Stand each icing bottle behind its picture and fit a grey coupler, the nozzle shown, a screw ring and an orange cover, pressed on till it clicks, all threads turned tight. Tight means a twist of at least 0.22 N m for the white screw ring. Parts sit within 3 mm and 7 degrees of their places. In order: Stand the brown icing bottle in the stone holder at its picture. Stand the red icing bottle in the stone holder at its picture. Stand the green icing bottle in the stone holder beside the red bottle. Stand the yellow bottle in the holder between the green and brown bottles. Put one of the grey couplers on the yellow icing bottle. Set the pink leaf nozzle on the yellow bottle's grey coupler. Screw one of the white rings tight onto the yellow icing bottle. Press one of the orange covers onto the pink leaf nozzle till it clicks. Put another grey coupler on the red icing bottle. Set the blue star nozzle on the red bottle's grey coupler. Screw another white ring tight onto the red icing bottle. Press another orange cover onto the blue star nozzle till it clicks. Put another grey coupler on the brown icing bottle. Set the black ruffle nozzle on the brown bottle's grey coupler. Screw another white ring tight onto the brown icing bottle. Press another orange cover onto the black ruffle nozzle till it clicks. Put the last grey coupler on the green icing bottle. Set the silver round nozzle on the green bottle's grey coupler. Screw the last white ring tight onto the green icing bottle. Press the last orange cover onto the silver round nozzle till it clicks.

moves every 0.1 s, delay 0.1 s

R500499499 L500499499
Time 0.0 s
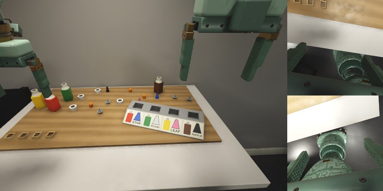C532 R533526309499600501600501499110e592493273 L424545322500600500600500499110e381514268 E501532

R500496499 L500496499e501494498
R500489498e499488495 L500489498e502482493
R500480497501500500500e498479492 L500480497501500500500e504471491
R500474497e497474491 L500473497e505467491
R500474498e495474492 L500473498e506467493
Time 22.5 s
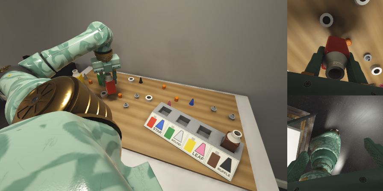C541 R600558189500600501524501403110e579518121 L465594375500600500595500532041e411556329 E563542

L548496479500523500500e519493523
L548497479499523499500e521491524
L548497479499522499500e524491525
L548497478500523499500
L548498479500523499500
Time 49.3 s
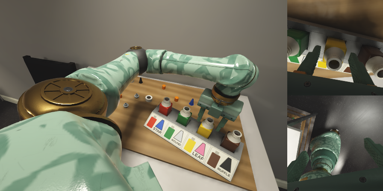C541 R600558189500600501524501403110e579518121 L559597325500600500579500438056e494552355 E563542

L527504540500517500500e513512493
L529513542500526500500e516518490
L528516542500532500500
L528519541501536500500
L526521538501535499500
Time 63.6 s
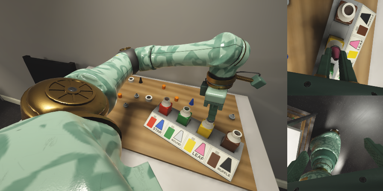C541 R600558189500600501524501403110e579517121 L556589321515598491446500416016e485556356 E563542

L500506500
hold
hold
hold
L499500500500500501516
hold
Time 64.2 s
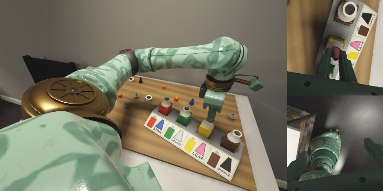C541 R600558189500600501524501403110e579517121 L557590321515598491446500416016e485557356 E563542

L500499500
hold
hold
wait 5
L499500499
hold
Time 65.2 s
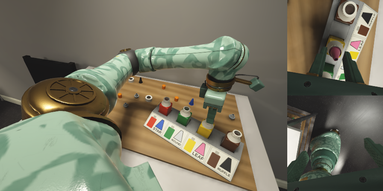C541 R600558189500600501524501403110e579517121 L556590321514599491446500416032e486556356 E563542

L499500500
hold
hold
L499487500500500500518
L497476502500499500500
L487473514500493500500
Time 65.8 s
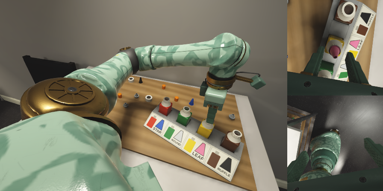C541 R600558189500600501524501403110e579517121 L556585322514599491447500415050e486553357 E563542

L475477527501486501500
L467486536501479502500
L464495539501474503500
L463502540501472504500
L463506539500471504500
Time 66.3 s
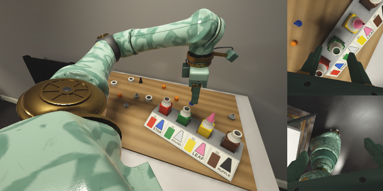C541 R600558189500600501524501403110e579518121 L540579340513599498484500401050e465544359 E563542

L463510539500471503500
L463513538500472503500
L464516537500472504500
L465518536500471504500
L467522535499471503500
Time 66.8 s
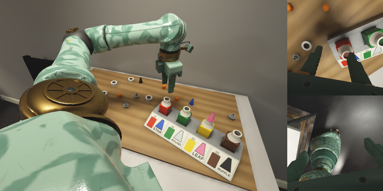C541 R600558189500600501524501403110e579518121 L520587361506600502537500407050e444540355 E563542

L468527532499472503500
L472534528499472503500
L477538523498472503500
L485534515499477502500
L492527507500483501500
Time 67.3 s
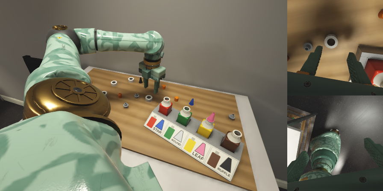C541 R600558189500600501524501403110e579517121 L507605375500600500578500437050e438538353 E563542

L497515502500491500500
hold
hold
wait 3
L501499500
hold
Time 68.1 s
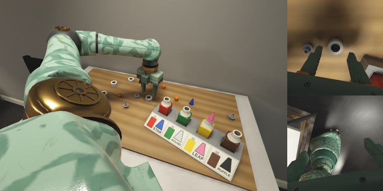C541 R600558189500600501524501403110e579517121 L506609376500600500583500444050e439539353 E563542

hold
hold
L499513499
L499525498
L499524499
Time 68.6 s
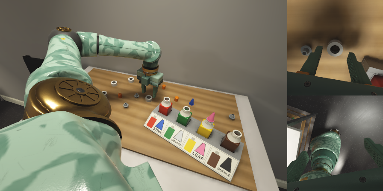C541 R600558189500600501524501403110e579517121 L506614375500600500583500444050e440540353 E563542

L500516500
L500507500
hold
hold
hold
L500500499500500500477
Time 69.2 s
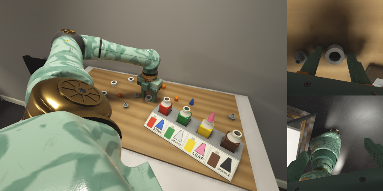C541 R600558189500600501524501403110e579517121 L506618375500600500583500444050e440541354 E563542

hold
hold
L499499500
hold
L500499500500500500491
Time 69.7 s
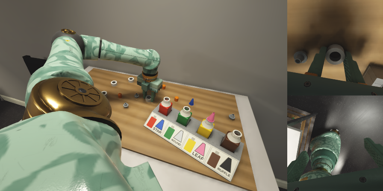C541 R600558189500600501524501403110e579517121 L506618375500600500583500444035e440541354 E563542

hold
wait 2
L500488499
L501475498
L506463494500497500500
L512455488500495500500
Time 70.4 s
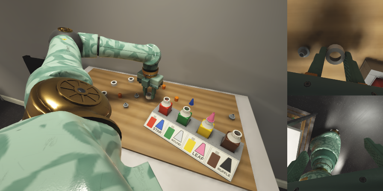C541 R600558189500600501524501403110e579517121 L508609374500600500583500445035e439539353 E563542

L518455481500492501500
L524460475499491500500
L528467470499490500500
L531471467500489500500
L534476465500489500500
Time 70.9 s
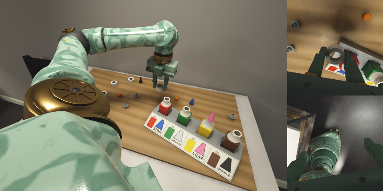C541 R600558189500600501524501403110e579517121 L520588360500600500592500460035e448542356 E563542

L535480463500490500500e541506509
L535484462500490500500
L535486462500489500500
L536489462500489500500
L537491461500490499500
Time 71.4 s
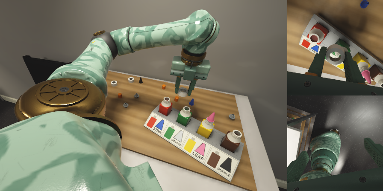C541 R600558189500600501524501403110e579517121 L539580340499600501598501478035e472543360 E563542

L536495461499490499500e544485496
L535498462499489499500e543482493
L528502470500491499500e533486493
L520505478500494499500e523491494
L510504489499497499500
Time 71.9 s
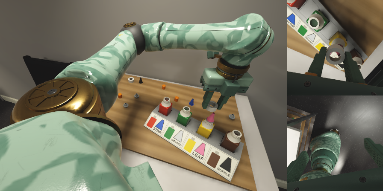C541 R600558189500600501524501403110e579518121 L556580322499600501600501495035e493536357 E563542

hold
L499500500
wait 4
L499500500
L499500500
hold
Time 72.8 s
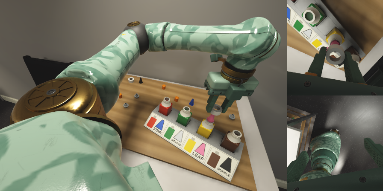C541 R600558189500600501524501403110e579518121 L556581322500600500600500495035e493536356 E563542

hold
L500504499
L500510499
L500518499
L499523500
L499519500
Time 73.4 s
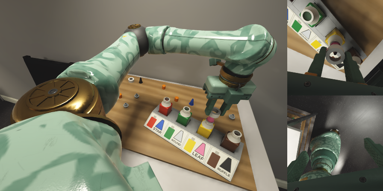C541 R600558189500600501524501403110e579518121 L557586321500600500600500495035e493540356 E563542

L499513500
L500509500
L500507499
L500504499
hold
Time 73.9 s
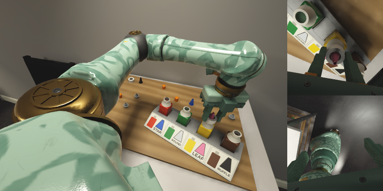C541 R600558189500600501524501403110e579518121 L557592321500600500600500495035e493543357 E563542

L499504500
hold
L499504500500503500500
L499504500500522500500
L499504500500543500500
L499504500500554501500e502517498
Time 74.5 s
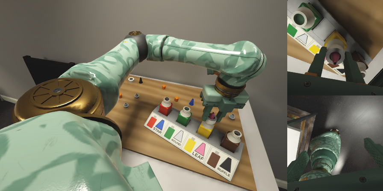C541 R600558189500600501524501403110e579518121 L557592322500600500597500474035e493544357 E563542

L499504500500556501500
L499504500500555501500
L499504500500555501500
L499504500500556501500
L499504500500556501500e502518496
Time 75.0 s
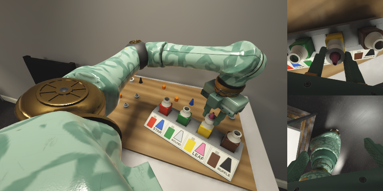C541 R600558189500600501524501403110e579518121 L556592322501600500529500404035e493551356 E563542

L499504500500556501500e502519496
L499504500500556501500e503518495
L499504500500556501500e503517495
L500504500500555501500e502513496
L500504500500556501500e501508497
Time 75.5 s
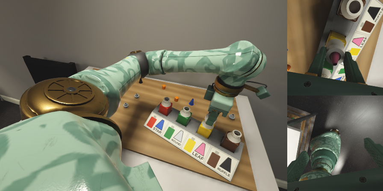C541 R600558189500600501524501403110e579518121 L556592322501600500433500426035e494559354 E563542

L499504500500556501500e500505498
L499504500500556501500e500503499
L500504500500555501500e500500500
L499504500500555501500e500500500
L499504500500556501500e501503499
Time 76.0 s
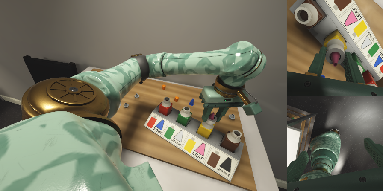C541 R600558189500600501524501403110e579518121 L557592322501600500402501518035e495559353 E563542

L499504500500556501500e501503499
L499504500500556501500e501502499
L499504500501555501500e501502499
L500504500501555501500e501503499
L500504500500555501500e501501499
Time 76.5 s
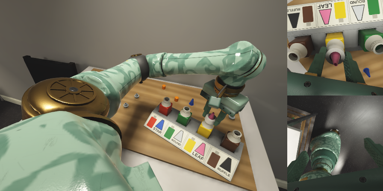C541 R600558189500600501524501403110e579518121 L557592322501600500464500593035e495560353 E563542

L499504500500556501500e500501499
L499504500500556501500e500501500
L499504500501556501500e500502500
L499504500501555501500e501505498
L500504500500551501500
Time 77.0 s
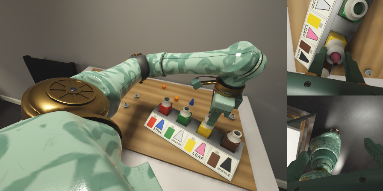C541 R600558189500600501524501403110e579517121 L557592322501600500561500579035e495560353 E563542

L500504500500533501500
L500504500500513500500
hold
hold
L500504500500500501510
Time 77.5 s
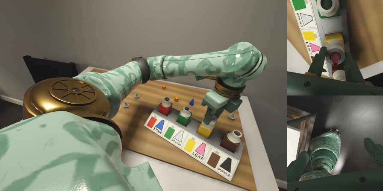C541 R600558189500600501524501403110e579518121 L557593322500600500587500550035e495562352 E563542

hold
L500503500500500500500
hold
hold
hold
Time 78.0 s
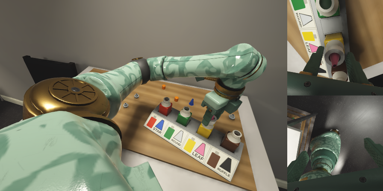C541 R600558189500600501524501403110e579518121 L557593321500600500587500550045e495562352 E563542

hold
L499500500500477500500
L499500500500454500500
L499499500500446499500
L500499500500445499500
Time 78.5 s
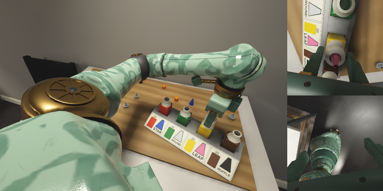C541 R600558189500600501524501403110e579518121 L556593321500600500549500587045e494557354 E563542

L500499500500445500500
L500499500500446500500e499488503
L499499500501445500500
L499499500501445499500
L500499500500445499500
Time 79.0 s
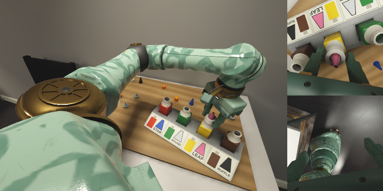C541 R600558189500600501524501403110e579518121 L556593321500600500451500587045e493550356 E563542

L499499499500445500500
L499499500500445500500
L500499500500445499500
L500499500500445499500
L499499500500445500500
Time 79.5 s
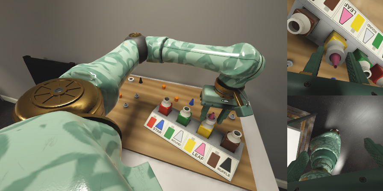C541 R600558189500600501524501403110e579518121 L557593321500600500400500503045e493543356 E563542

L499500500500445500500
L500500500500445500500
L500499499500445500500
L499499499500446500500
L499499499500446500500
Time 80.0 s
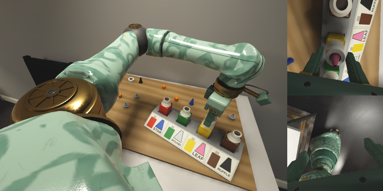C541 R600558189500600501524501403110e579518121 L556593321500600500446500416045e493537357 E563542

L499499500500445500500
L500499500500445500500
L500499500500445500500
L500499500501445500500
L499499500501445500500
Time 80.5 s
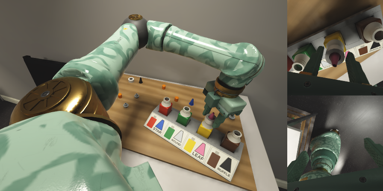C541 R600558189500600501524501403110e579518121 L556593321500600500544500410045e493530356 E563542

L499499500500445499500
L499499500500445499500
L500499500500445500500
L500499499500449500500
L500500499500468500500
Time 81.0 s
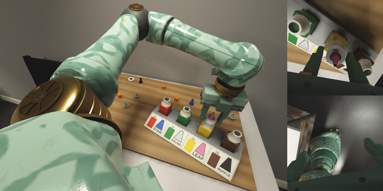C541 R600558189500600501524501403110e579518121 L556592321500600500599500490045e493524355 E563542

L499500500
hold
L499499500500500500500
hold
L500500500
L500500500500500500482
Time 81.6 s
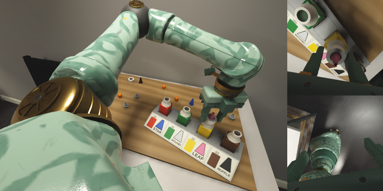C541 R600558189500600501524501403110e579518121 L556592321500600500600500500045e493523355 E563542

hold
hold
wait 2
L500499500500500499492
hold
hold
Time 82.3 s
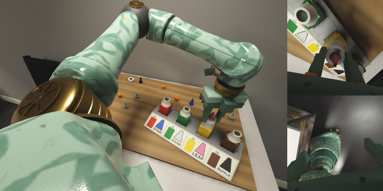C541 R600558189500600501524501403110e579518121 L556592321500600500600500500034e493524355 E563542

hold
L499500499500523500500
L499500500500546500500
L499500500500555500500
L500500500500555500500
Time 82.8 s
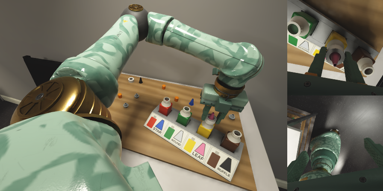C541 R600558189500600501524501403110e579518121 L556593322500600500586500449034e493527356 E563542

L500500500500555501500
L500500499500556501500
L499500499499555500500
L499500500499555500500
L499500500499555501500
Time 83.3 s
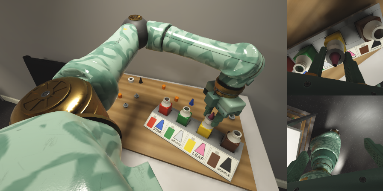C541 R600558189500600501524501403110e579518121 L556593322500600500500500400034e492533356 E563542

L500500499500556501500
L499500499500556501500
L499500499499555501500
L499500499499555501500
L499500499499555501500
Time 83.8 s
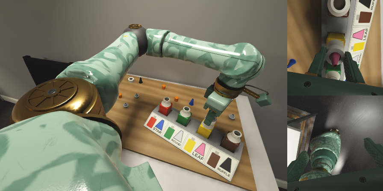C541 R600558189500600501524501403110e579518121 L557593322500600500414500448034e493539356 E563542

L499500499499556501500
L499500499499556501500
L499500499500555501500e501515499
L499500500500555501500
L499500500500555501500
